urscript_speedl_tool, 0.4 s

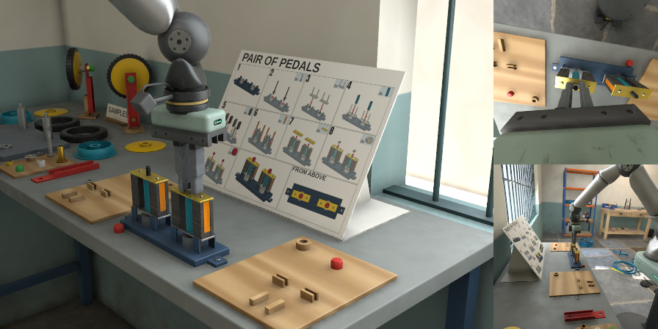R -91 322 916, 0 100 0, -83 0 56, 13. Camera 1196, 0 30 95, 100 1 0

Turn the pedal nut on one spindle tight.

speedl(in_tool([0.000, 0.000, 0.000, 0.00, 0.00, 0.01]), a=5)
rq_move(189)
